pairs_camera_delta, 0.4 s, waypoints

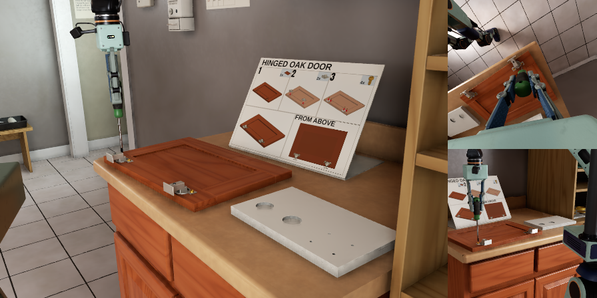R -294 -147 1133, 4 96 27, -35 -24 91, 31. Base. Camera 378, -3 -96 -29

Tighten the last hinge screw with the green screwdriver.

position x=+0 y=+0 z=-1 rotation rx=-2.2 ry=-51.2 rz=-14.2 grip=-8 | base forward=+0 left=+0 turn_left=+0.0
